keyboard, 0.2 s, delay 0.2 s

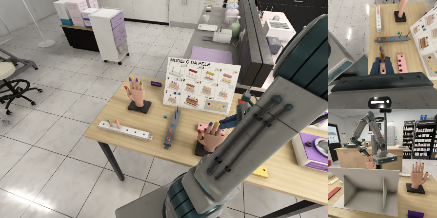R 243 530 402, -64 74 22, 28 -4 96, 14. Base. Head -25 47. Camera 763, 0 73 68, 100 0 0

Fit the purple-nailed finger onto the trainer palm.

> f5 x14
